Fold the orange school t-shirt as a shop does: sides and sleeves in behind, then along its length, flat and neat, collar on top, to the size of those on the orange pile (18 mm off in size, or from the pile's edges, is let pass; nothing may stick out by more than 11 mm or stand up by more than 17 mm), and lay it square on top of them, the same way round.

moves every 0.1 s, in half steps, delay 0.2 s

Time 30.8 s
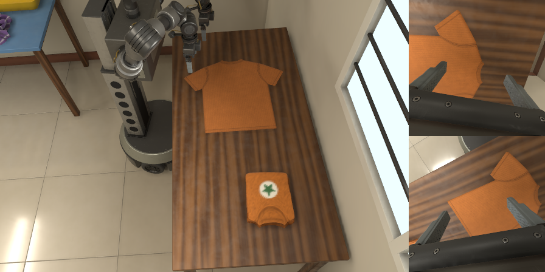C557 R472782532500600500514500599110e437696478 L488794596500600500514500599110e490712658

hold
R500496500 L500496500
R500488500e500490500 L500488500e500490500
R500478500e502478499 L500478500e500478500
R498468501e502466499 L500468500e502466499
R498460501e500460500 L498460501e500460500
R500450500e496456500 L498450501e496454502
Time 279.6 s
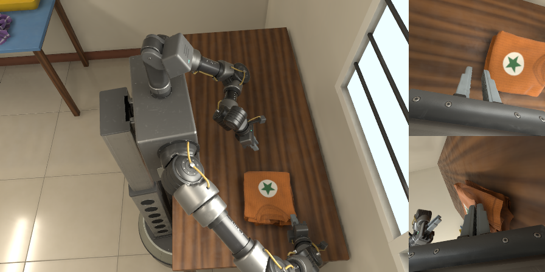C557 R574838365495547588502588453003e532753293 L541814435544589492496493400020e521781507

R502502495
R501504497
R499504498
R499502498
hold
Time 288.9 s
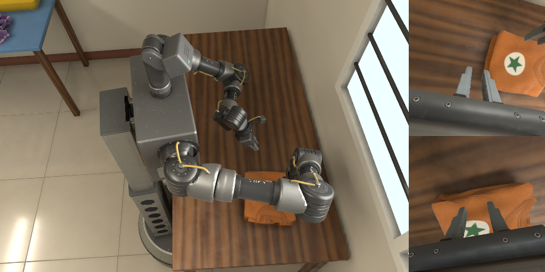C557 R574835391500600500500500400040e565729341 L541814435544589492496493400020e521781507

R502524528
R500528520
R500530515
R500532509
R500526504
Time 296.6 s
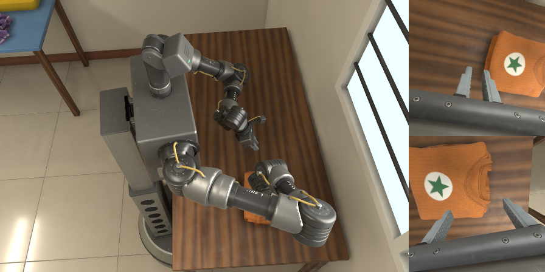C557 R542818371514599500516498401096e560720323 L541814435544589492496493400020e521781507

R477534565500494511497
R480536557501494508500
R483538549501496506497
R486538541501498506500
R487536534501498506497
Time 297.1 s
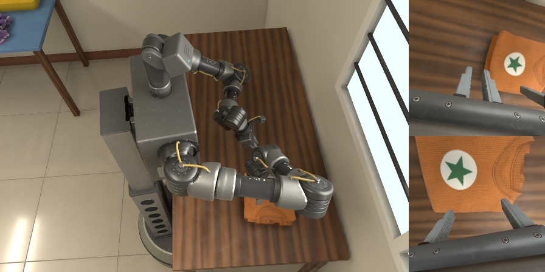C557 R536828389505600500520499402087e566730344 L541814435544589492496493400020e521780507

R490536526500498504500
R492536521501498502497e496528526
R494534516501498502500
R497532512501498502497
R498528505
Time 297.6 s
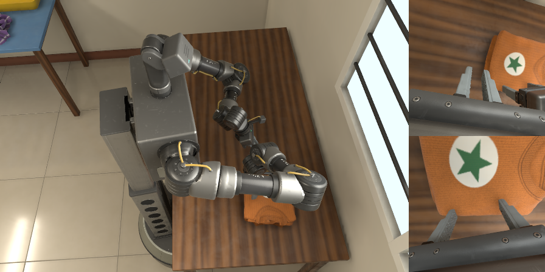C557 R533838397501600500522500403081e565739353 L541814435544589492496493400020e521781507

R498524501500500500497
R500514500
R500506500500500500497
hold
R498502501500500500497
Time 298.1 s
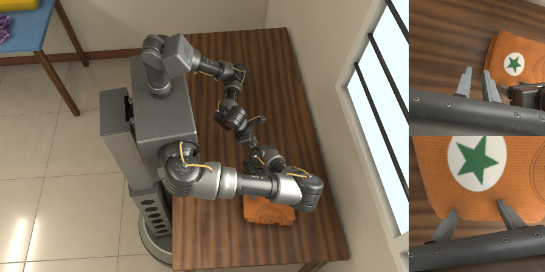C557 R533844398500600500523500403072e564745354 L541814435544589492496493400020e521781507

hold
R501502502502500499497
hold
R500500500501500502497
hold
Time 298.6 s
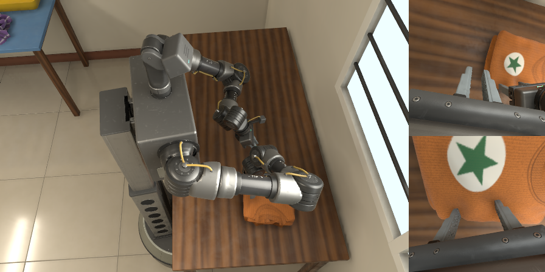C557 R533844398500600500523499403067e564745355 L541814435544589492496493400020e521781507

R501502502500500500497
hold
R498502501502500499497
hold
R500500500501500502497
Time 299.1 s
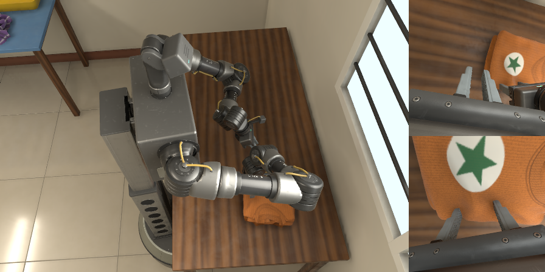C557 R533844398500600499523499403061e564745355 L541814435544589492496493400020e521781507

hold
R500502500500502500497
hold
R500500500500500500497
hold
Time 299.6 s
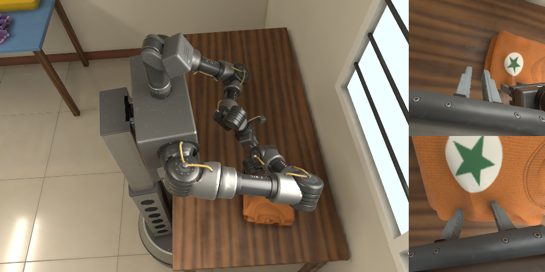C557 R533844398500600499522499402053e564745355 L541814435544589492496493400020e521781507

R501502502503500501497
hold
R500500500500500500497
hold
R498502501500500500497
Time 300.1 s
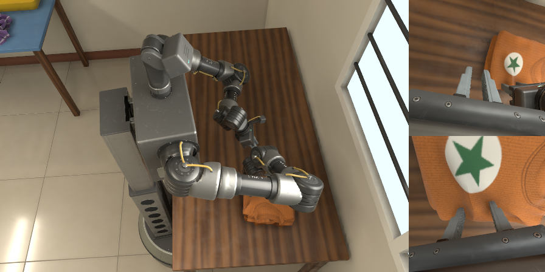C557 R533844398500600500522500403044e564745354 L541814435544589492496493400020e521781507

hold
R500502500500500500497
hold
hold
hold
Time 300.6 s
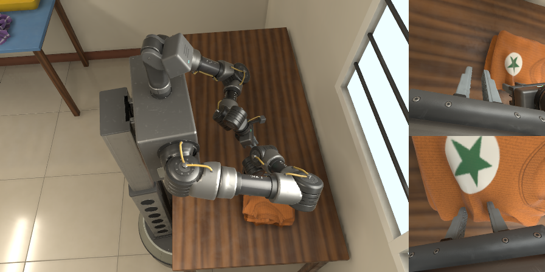C557 R533844398500600499522499403039e564745355 L541814435544589492496493400020e521781507

hold
hold
R500500500500500500505
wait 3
R500502500501500502504
hold
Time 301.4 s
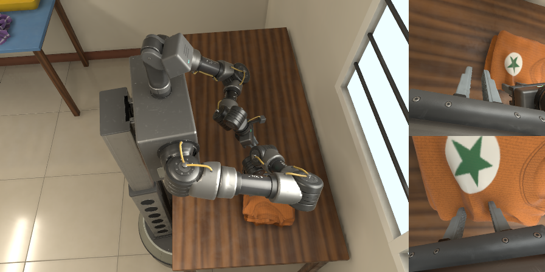C557 R533844398500600499522499403044e564745355 L541814435544589492496493400020e521781507

R500502500502500499505
hold
R499500498500500500504
hold
R500502500500500500504
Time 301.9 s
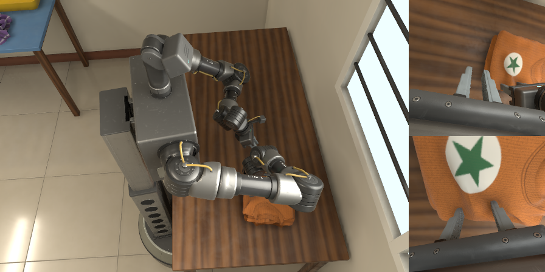C557 R533844398500600500522500403052e564745354 L541814435544589492496493400020e521781507

R500502500
R500502500500500500504
hold
R499502498500500500504
hold
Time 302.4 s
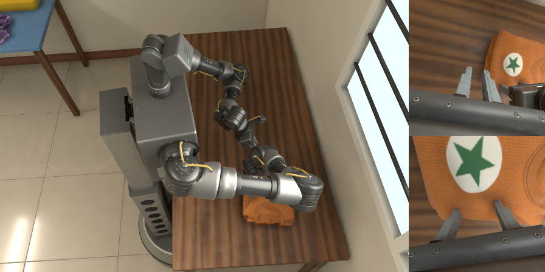C557 R533844398500600500522500403064e564745354 L541814435544589492496493400020e521781507

hold
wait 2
R502500499500500500505
R503500497500500500509
R503502497
R503502497500500500504
